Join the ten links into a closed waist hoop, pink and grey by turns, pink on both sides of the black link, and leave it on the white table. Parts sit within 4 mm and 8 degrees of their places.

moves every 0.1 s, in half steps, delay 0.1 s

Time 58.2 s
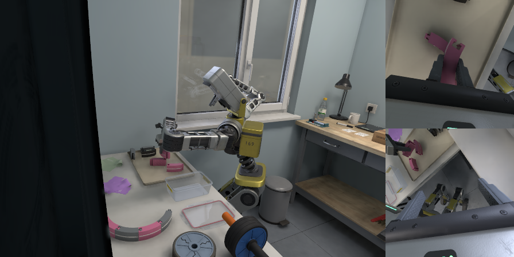C518 R535595664451583473492526596110e623584695 L458651577481594527576497565026e485597491

L433500409496432494500
L447500411496432492500
L460502415496434488500
L472502419496434486500
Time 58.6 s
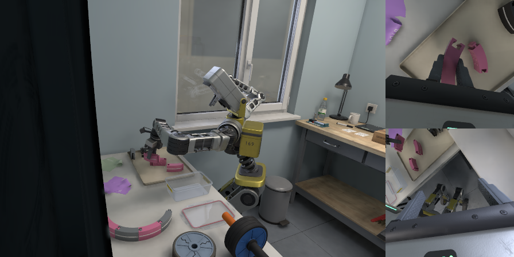C518 R535595664451583473492526596110e623584695 L445652557475596513535496594026e490598485

L482500425497434484500
L494500429497434482500
L501500433500436481500
L504500436502436480500e516500484
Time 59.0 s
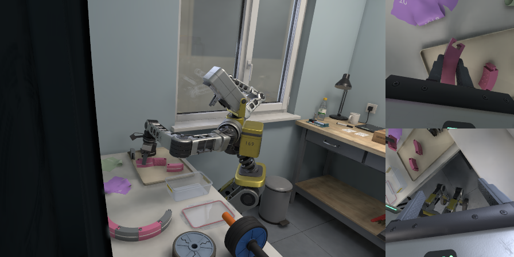C518 R535595664451583473492526596110e623584695 L442652541484599501485496599026e493599482

L508500435506434483500e521502480
L514500433505434485500e530506472
L522502427504434489500e541510465
L529500425502432494500
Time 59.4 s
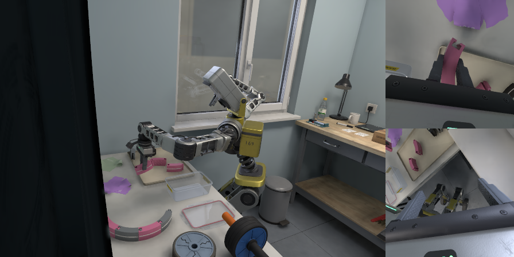C518 R535595664451583473492526596110e623584695 L444652527497600500440498580026e499600476

L543500419498432499500
L558502414492434504500
L571502412485436506500
L580502410477438505500
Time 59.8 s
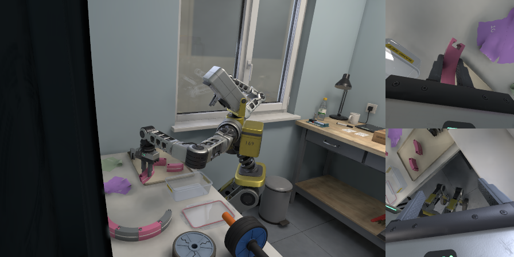C518 R535595664451583473492526596110e623584695 L454652509496600496409498541026e515605466

L587502408473442504500
L592502410470446501500e580532480
L589504413472448497500
L579508420476452496500
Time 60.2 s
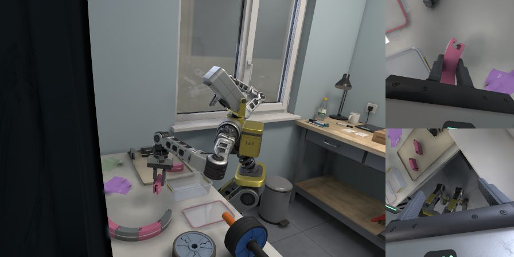C518 R535595664451583473492526596110e623584695 L473653490499597476400499500026e533612461

L552514437482466496500e551498493
L524518457490480497500e529484495
L507512477e513486498
L502504492500498500500
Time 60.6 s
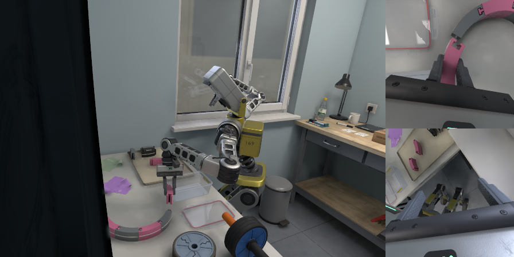C518 R535595664451583473492526596110e623584695 L483656478508594467403500477026e541611460

hold
L499500502
hold
hold
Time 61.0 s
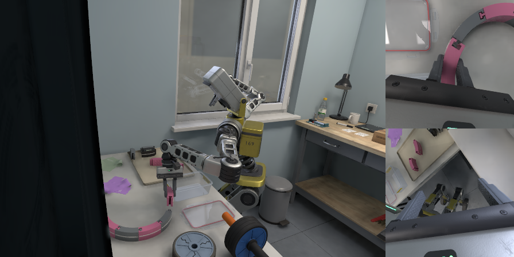C518 R535595664451583473492526596110e623584695 L483656477508594467403500477026e541610460

L499504491500498500500
L497510482
L499512485e504488499
L499512496
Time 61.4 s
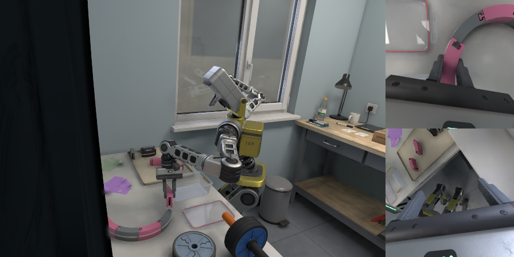C518 R535595664451583473492526596110e623584695 L482658475508594467403500476026e542609460

L500514500
L500518500
L500526500
L500532500
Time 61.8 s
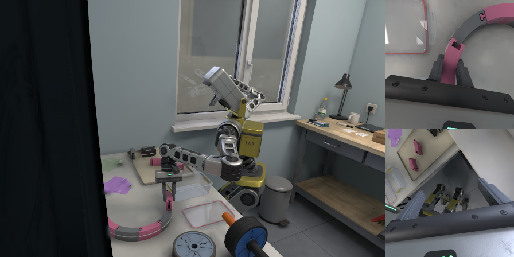C518 R535595664451583473492526596110e623584695 L482661475508594467403500476026e542609460

L500534500
L500534500
L500528500
L500518500
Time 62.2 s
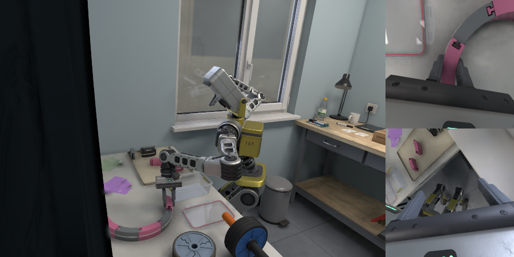C518 R535595664451583473492526596110e623584695 L483669475508594467403500476026e541608460

L500508500
hold
hold
L500502500500500500516
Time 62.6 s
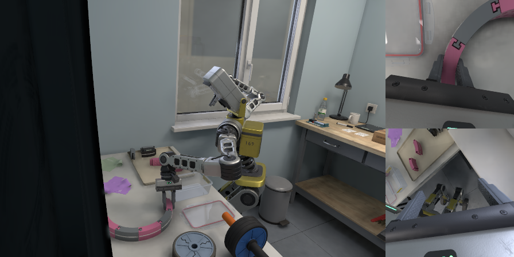C518 R535595664451583473492526596110e623584695 L482670475508594467403500476026e541608460

hold
hold
hold
L500488500
L500468500
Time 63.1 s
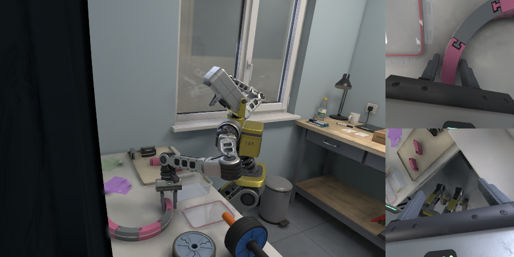C518 R535595664451583473492526596110e623584695 L483670475508594467403500476042e541608460

L497442510500506500500
L491416527500514500500
L479418556498530499497
L469446589496548499500
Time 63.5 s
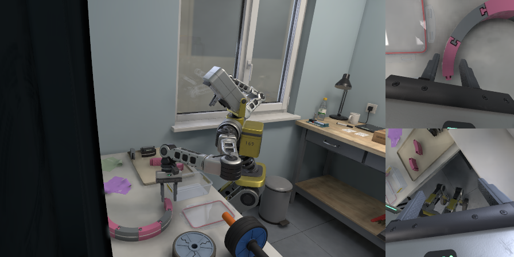C518 R535595664451583473492526596110e623584695 L481656479505594466401500483042e538608460

L463474612494558498500
L460490622496562501500
L460498624496564501500
L460500624496562501500
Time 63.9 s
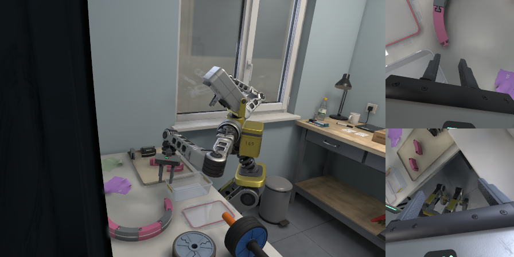C518 R535595664451583473492526596110e623584695 L473650503490593464404500527039e517606465

L462502624497558501500e395492556
L462500624497554503497e399488566
L460500624497550503500
L461500626499548504500
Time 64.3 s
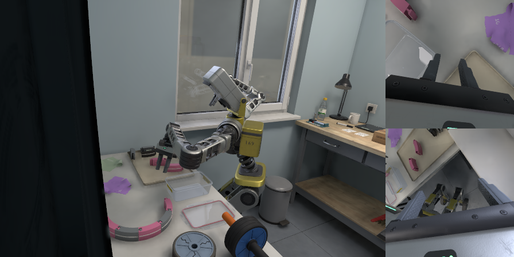C518 R535595664451583473492526596110e623584695 L465651529474591468423501564036e494605480

L461500626499546504500
L463500625499544504500
L463500625498540506500e441488596
L463500625498534506500e449490597
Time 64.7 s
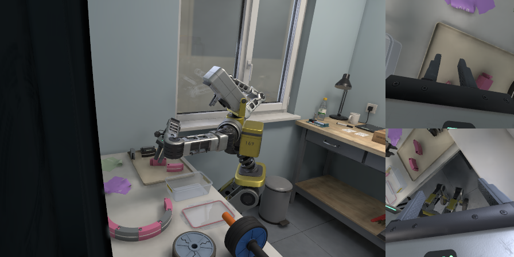C518 R535595664451583473492526596110e623584695 L457651556463590477449501586036e479604500

L463498625498530506500e458494604
L463500625501524504500
L463498625501518504500
L464498623500514506500
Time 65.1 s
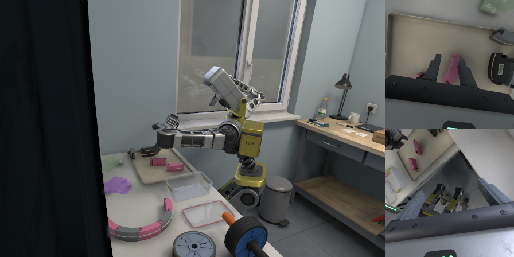C518 R535595664451583473492526596110e623584695 L449650583456588484467501595036e471603523

L464500623500510506500
L463500620500504506500
L463502618500504506500
L465506613501506504500
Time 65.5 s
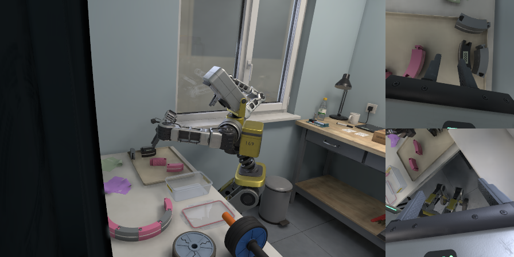C518 R535595664451583473492526596110e623584695 L441650610451586486473500596036e472603549

L471512594501506504500
L478514567501506504500
L486512537501506503500
hold
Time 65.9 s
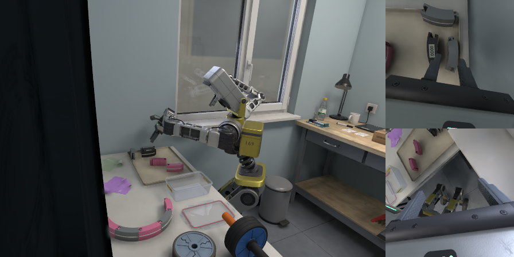C518 R535595665451583473492526596110e623584695 L436653628448585488478500598036e476604564

L497502501
hold
hold
L498516499
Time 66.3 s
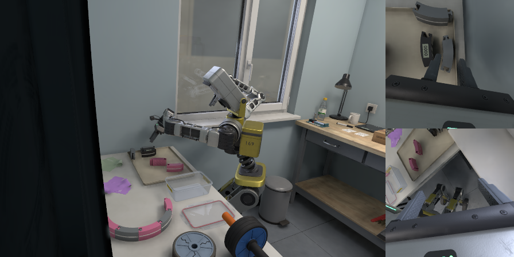C518 R535595664451583473492526596110e623584695 L436653629448585489479500598036e476605564

L498534499
L500548500
L500550500
L500546500
